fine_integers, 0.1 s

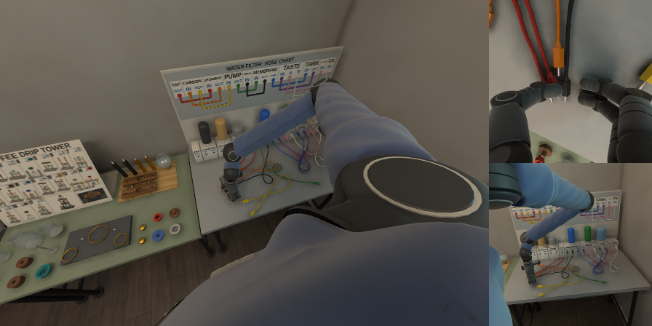R 573 -244 12, 21 3 -98, -98 -4 -21, 26, tips 0 -25 158, 15 24 160, -15 24 160. Base. Head -34 52. Camera 118 -50 903, 51 -35 -79, -57 -82 0
57309,-24437,1159,-21497,20513,-1948,2589,0,-2481,15844,1517,2362,15951,-1517,2353,15999,0,0,0,-6011,9014

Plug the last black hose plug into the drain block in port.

56957,-24409,1011,-21626,20366,-1908,2631,0,-2529,15846,1517,2338,15984,-1517,2354,16009,-1,0,0,-6007,9014
